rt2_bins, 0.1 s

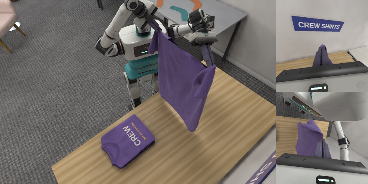R 289 26 1472, -9 57 -82, -27 78 57, 2. L 650 141 1471, 89 -10 -45, 6 -95 32, 3. Base. Camera 1092 -305 2097, -57 11 -82, 31 95 -8

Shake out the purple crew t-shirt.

0 127 131 127 128 128 131 255 125 135 128 128 128 131 253 129 128 126
